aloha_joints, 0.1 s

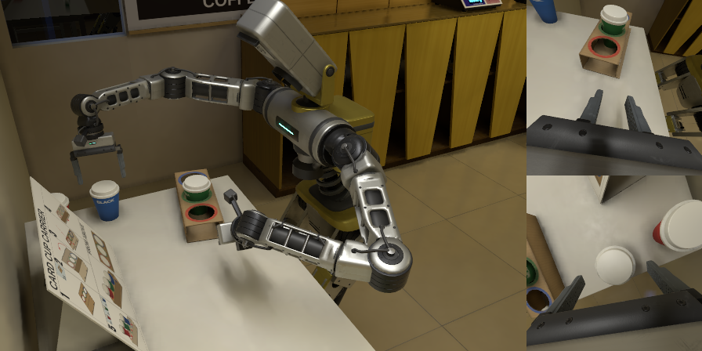R joints 98 38 -97 59 -72 88 -54, 569 -267 135, -1 20 -98, 96 -27 -7, 110. L joints 47 65 -56 124 112 -60 124, 325 108 96, -11 -77 -63, -99 16 -1, 40. Torso joints 346. Base. Camera 729 1030 854, -40 -76 -50, -88 47 0
[0.828, 1.138, -0.985, 2.165, 1.959, -1.051, 2.168, 0.37, 1.710, 0.664, -1.701, 1.026, -1.261, 1.532, -0.939, 1.00, 0.346, 0.000, 0.000, 0.000]

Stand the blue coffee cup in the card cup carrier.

[0.828, 1.137, -0.985, 2.165, 1.958, -1.052, 2.169, 0.37, 1.690, 0.663, -1.703, 1.033, -1.267, 1.509, -0.936, 1.00, 0.346, 0.000, 0.000, 0.000]
